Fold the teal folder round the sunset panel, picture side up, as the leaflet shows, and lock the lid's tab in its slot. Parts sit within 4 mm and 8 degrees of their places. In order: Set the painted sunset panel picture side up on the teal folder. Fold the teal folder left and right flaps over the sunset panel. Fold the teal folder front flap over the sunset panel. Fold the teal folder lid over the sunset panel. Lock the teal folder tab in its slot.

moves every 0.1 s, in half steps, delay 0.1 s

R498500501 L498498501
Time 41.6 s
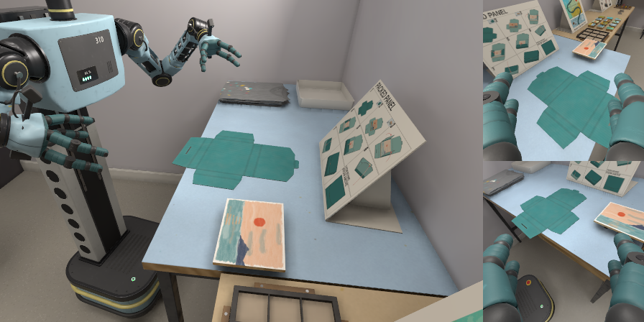C534 R422574374570546554556511418112t519434631i519566631m481566631r481434631e341603377 L483563501544536418411503454112t519566631i519434631m481434631r481566631e409596570

hold
hold
hold
hold
L497500500
R497498500
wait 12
R498494501 L498494501
R498480501e500482500 L498480501e500482500
R498462501e500464500 L498462501e500464500
R498452501e498450504 L498450501e496450498
R497454502e498452504 L497452502e496452498
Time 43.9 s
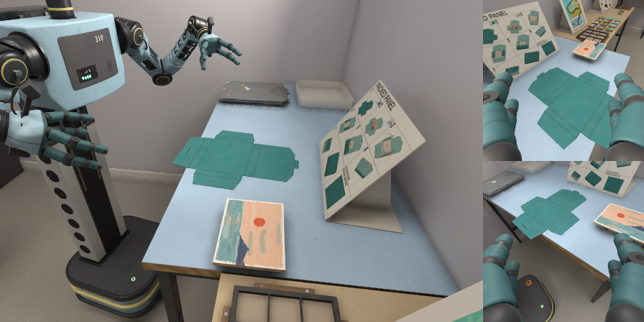C534 R423572374570546554556511418112t519434631i519566631m481566631r481434631e341601376 L483561501544536418411503454112t519566631i519434631m481434631r481566631e409594570

R496466501e500466503 L496466501e497466500
hold
hold
R500498500
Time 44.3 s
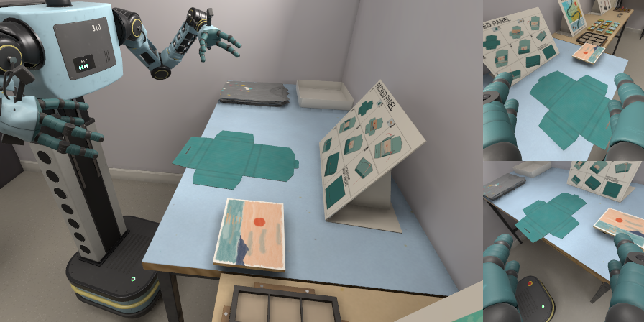C534 R422566374570546554556511418112t519434631i519566631m481566631r481434631e341595377 L483555501544536418411503454112t519566631i519434631m481434631r481566631e409587570

L498498501
hold
hold
B502499500
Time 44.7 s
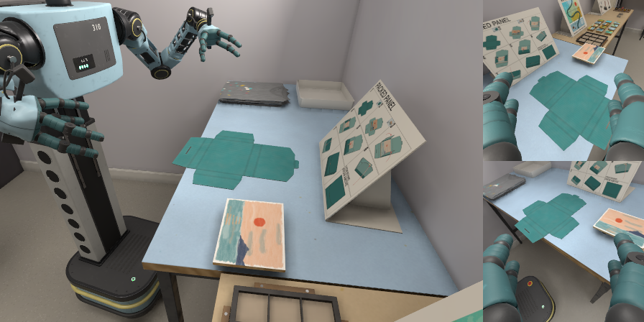C534 R423566374570546554556511418112t519434631i519566631m481566631r481434631e341595377 L483555501544536418411503454112t519566631i519434631m481434631r481566631e409587570

B509495500
B522488500
B535480500
B545475500
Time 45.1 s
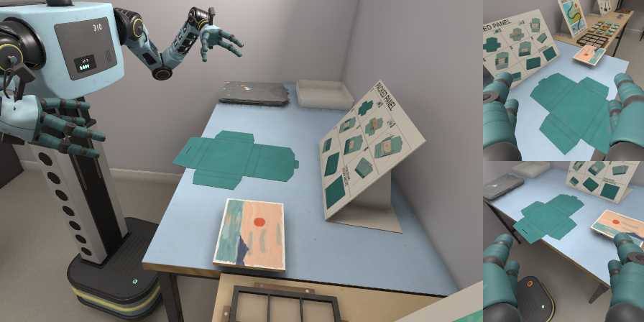C534 R426565371571546553556510417112t519434631i519566631m481566631r481434631e344595373 L486554498544536418411504454112t519566631i519434631m481434631r481566631e412587567

B551472500
B553471500
B549472500
B541477500
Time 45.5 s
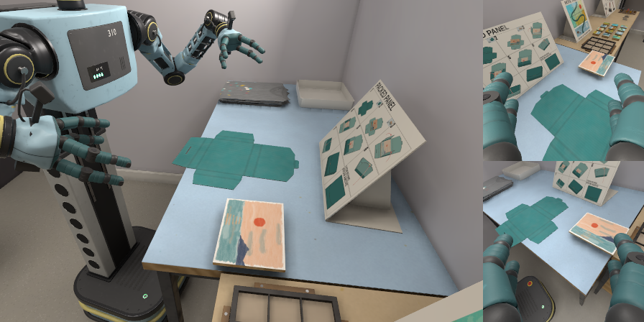C534 R444566352570546554555512418112t519434631i519566631m481566631r481434631e360595357 L504555479544536418411503454112t519566631i519434631m481434631r481566631e427587551

R492496506 B530483500
B516491500
hold
hold
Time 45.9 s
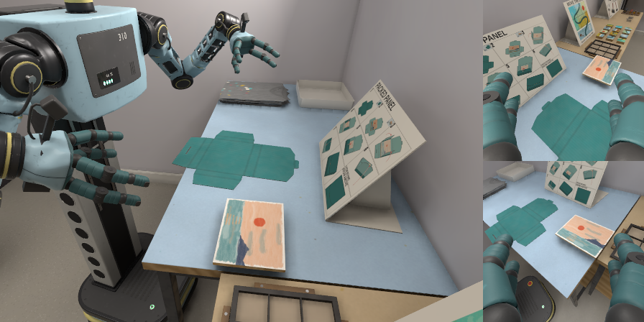C534 R452566342570546554556512418112t519434631i519566631m481566631r481434631e370595346 L513555469544537418411503454112t519566631i519434631m481434631r481566631e437587539

hold
hold
hold
hold
